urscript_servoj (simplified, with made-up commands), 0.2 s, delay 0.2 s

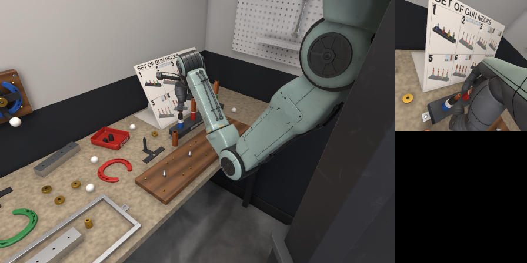R joints -29 20 115 -18 -100 27, 594 241 148, 1 6 -100, 100 -9 0, 18, tips 22 30 129, 23 82 131, 8 53 89, -13 49 79. Torso joints 680. Base. Camera -289 299 644, 81 -13 -57, -12 -99 5
servoj([-0.5131, 0.3457, 2.0005, -0.3115, -1.7520, 0.4709])
rq_move(215)
set_thumb([0.022, 0.030, 0.129])
set_index([0.023, 0.082, 0.131])
set_middle([0.008, 0.053, 0.089])
set_ring([-0.013, 0.049, 0.079])
set_torso([0.680])
set_base([0.000, 0.000, 0.0000])

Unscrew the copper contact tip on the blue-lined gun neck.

servoj([-0.4943, 0.3668, 1.8945, -0.3321, -1.6859, 0.4484])
rq_move(214)
set_index([0.022, 0.083, 0.131])
set_base([0.000, 0.000, -0.0001])
